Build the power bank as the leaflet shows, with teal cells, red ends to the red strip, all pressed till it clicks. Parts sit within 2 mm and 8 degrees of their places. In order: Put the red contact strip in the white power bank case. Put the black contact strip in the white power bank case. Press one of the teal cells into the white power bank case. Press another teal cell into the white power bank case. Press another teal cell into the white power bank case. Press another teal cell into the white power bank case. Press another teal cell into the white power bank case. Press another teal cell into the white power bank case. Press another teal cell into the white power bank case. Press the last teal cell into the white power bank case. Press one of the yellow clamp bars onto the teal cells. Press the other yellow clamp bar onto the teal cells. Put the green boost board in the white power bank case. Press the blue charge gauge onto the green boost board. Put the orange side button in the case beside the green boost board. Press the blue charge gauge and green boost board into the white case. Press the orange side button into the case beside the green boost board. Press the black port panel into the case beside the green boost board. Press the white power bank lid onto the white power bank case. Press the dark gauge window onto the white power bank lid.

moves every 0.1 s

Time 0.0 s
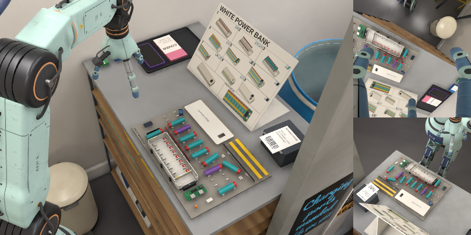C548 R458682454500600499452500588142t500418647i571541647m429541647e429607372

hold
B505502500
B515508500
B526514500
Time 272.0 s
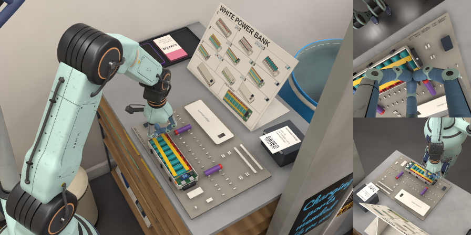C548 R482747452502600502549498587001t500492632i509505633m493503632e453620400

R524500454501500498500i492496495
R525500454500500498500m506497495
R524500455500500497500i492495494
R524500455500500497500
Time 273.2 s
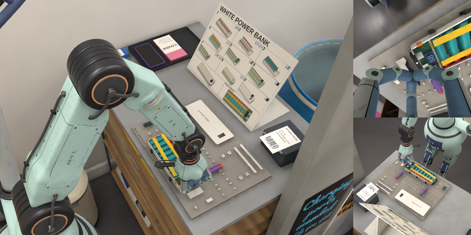C548 R508751407508600505549491587001t500492632i509505633m493502631e461615381

R499500500500500499500
hold
hold
R497501507499500500500
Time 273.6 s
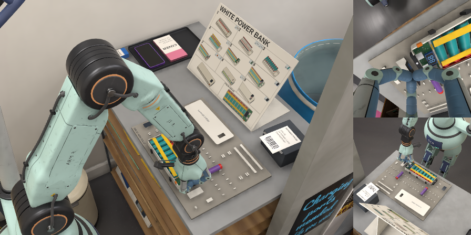C548 R507751407509599505549491587001t500492632i509505633m493502631e461615381

R494503513498499499500
R495504511498499499500
R498504504
R499502500
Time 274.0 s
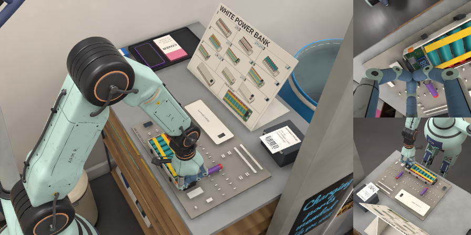C548 R506753411510599503548492587001t500492632i509505633m493502631e461616383

R498501499500500501500
R499502499498500504500
R501503500496500507500
R502505500496500506500
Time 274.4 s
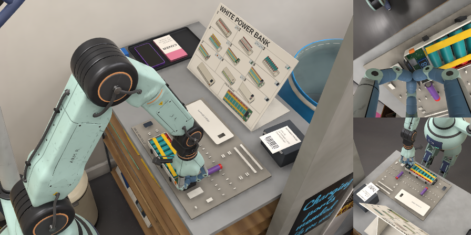C548 R505753410504600500548498588001t500492632i508505633m493502631e463617384

R501506500498500504500
R500505501
R500504501
hold
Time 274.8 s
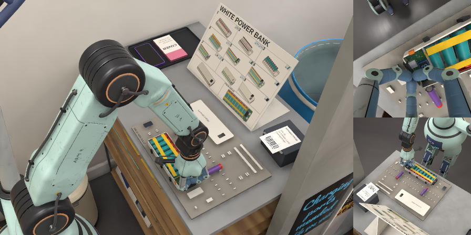C548 R505756411501600498548501588001t500492632i509505633m493502631e466620386

R500501500
hold
hold
Rt500503498i493497496m505498497
Rt500501499i498499499m502499499
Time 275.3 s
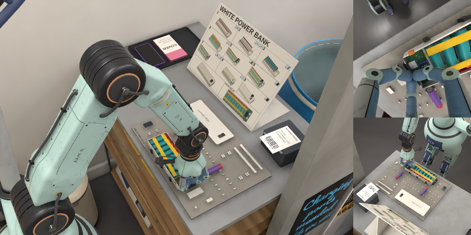C548 R505756411501600498548501588001t500492632i509505633m493502632e466620386

Rt500499500i501500500m499501500
Rt500497500i503502500m497502500
Rt500495500i505503500m495503500
Rt500495500m495503500
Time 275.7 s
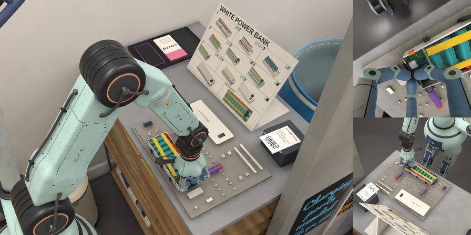C548 R505756411501600498548501588009t500488632i512507633m490505632e466620386

Ri502501500m496503501
hold
R500499501
R499496502502500502500
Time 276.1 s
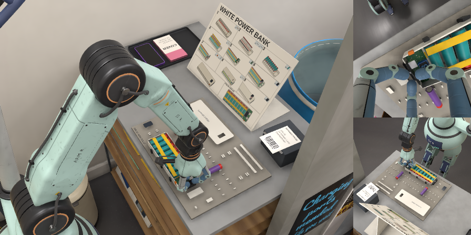C548 R505755411501600499548501588013t500485632i513507633m487507632e466620386

R498493504505501503500
R498494505507501504500
R498498505508500504500
R498502503505500503500
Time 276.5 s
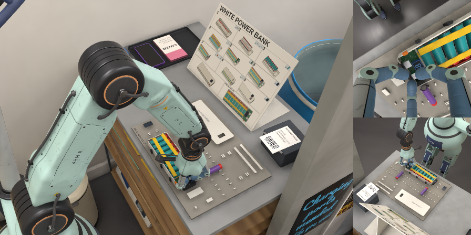C548 R504754413495600508549495587013t500485632i513507633m487507632e465619384

R499505501
R500506500
R500506500
R500507500t500499501
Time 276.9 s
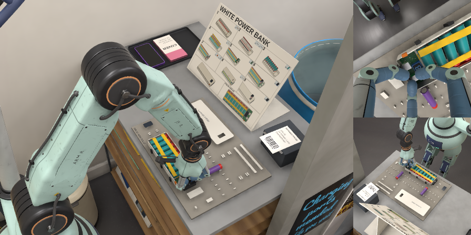C548 R504755413495599509549495587013t500486631i513507633m488507631e467620384

R500509500t500499502
Rt500498503m499501502
Ri499500499
Rt500500501i495497497m502498500
Rt500503499i491495494m506496497
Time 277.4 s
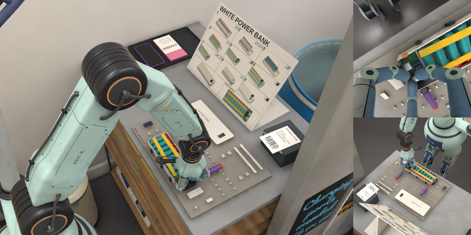C548 R504756413495600509549495587011t500487630i511507632m488507630e467620384

Rt500505498i491495493m508495495
R500502501i495497496m506496497
R499495501t500501502i499500500m502499501
R499486504499502500500t500499503i501501501m500500502
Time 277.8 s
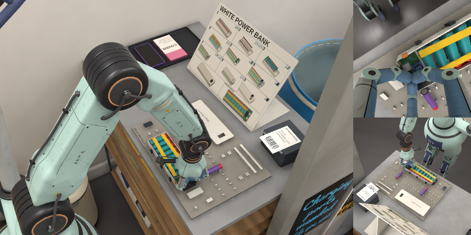C548 R504755413494599508549495587000t500491628i506503628m493504628e467620384

R499479506498505499500t500494505i507504504m494503505
R498480512496508498500
R497485516494510497500m495503503
R497490515495509498500
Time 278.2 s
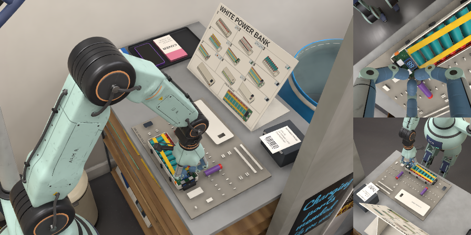C548 R503748418498600503558499581012t500485633i512507632m488507632e461616385

R498493510497507498500
R499496505498504499500
hold
hold
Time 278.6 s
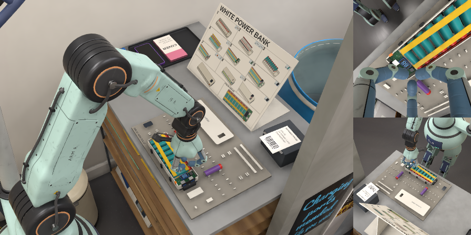C548 R503746420500600500564500577014t500485633i513507632m487507633e459616386

hold
R504500511500502500500t500488500i510506500m490506500
R509501524500503500500t500482503i520512508m479512508
R513501537500505500500t500477511i526516513m471517514
